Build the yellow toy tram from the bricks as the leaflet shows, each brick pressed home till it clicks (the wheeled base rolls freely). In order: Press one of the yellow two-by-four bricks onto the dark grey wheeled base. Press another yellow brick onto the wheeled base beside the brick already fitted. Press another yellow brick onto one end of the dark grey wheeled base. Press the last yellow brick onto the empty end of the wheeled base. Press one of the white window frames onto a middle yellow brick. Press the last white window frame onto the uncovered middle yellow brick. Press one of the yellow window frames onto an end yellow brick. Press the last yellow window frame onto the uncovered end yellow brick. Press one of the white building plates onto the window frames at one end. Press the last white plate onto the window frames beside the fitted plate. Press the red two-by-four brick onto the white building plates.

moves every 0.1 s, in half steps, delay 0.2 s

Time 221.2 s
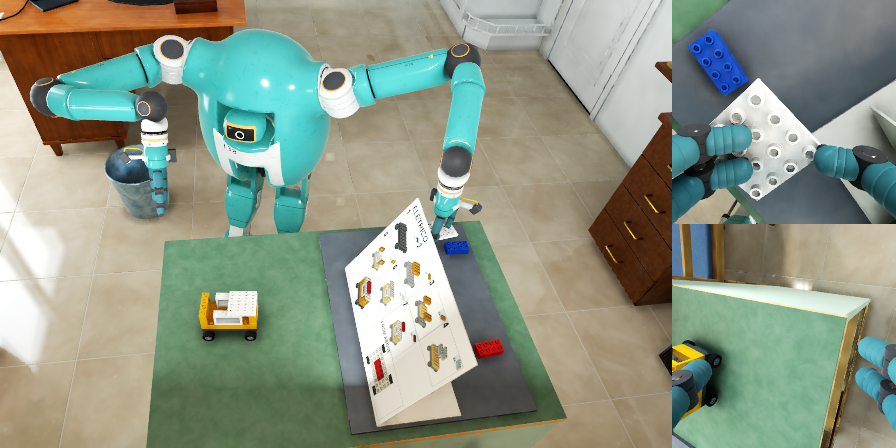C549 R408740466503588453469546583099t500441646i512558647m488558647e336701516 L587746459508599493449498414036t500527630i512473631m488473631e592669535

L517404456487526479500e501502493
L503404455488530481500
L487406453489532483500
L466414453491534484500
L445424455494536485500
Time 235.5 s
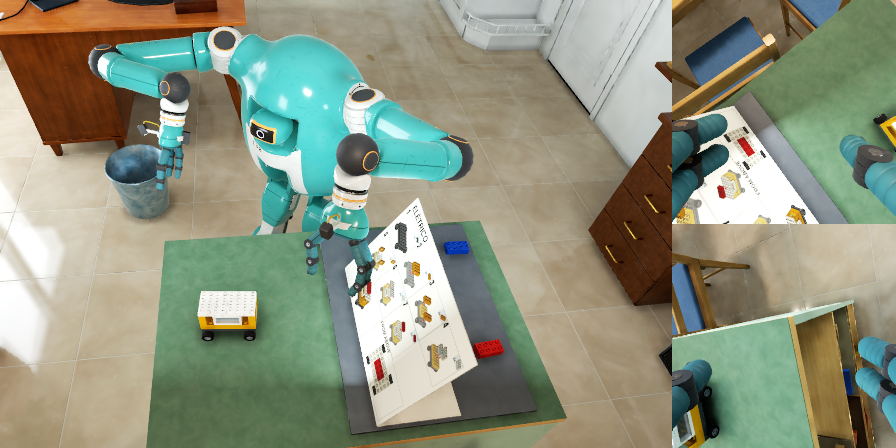C549 R408740487486588455501546589099t500441646i512558647m488558647e358702559 L516694383491590457415516551076t500547646i512454647m488454647e574674449

L608496484502478499500
L608496484499480498500
L608496484499480498500
L608498484499478498500
L608500484499478498500
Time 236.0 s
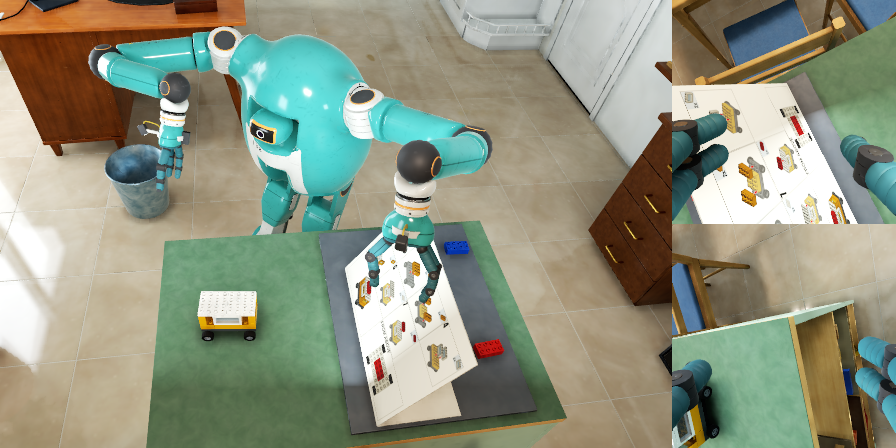C549 R408740487486588455501546589099t500441646i512558647m488558647e358702559 L546692378500590456407516533077t500548646i512454647m488454647e586674458

L609502486499478498500
L608508489500478500500
L605518492503478501500
L601534498506478504500
L597546504509478505500
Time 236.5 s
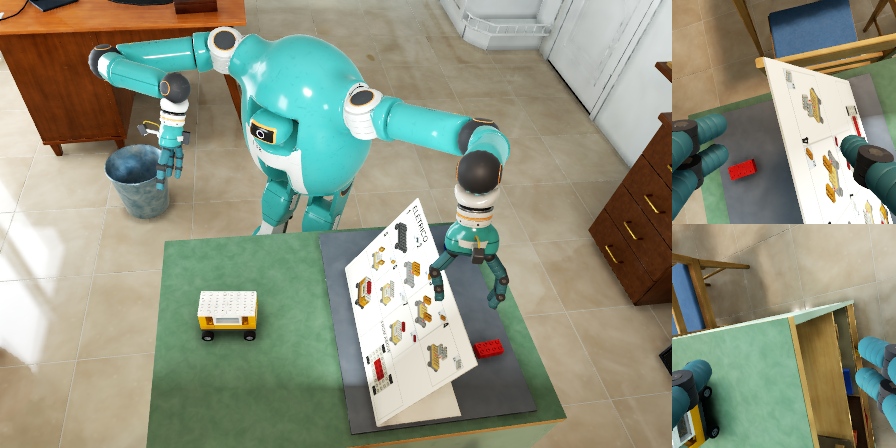C549 R408740487486588455501546589099t500441646i512558647m488558647e358702559 L576693375509590457402516513077t500548646i512454647m488454647e591673464

L585562513511478506500
L570576519515480509500
L553588524517484510500
L540596529522486511500
L528598532522486511500
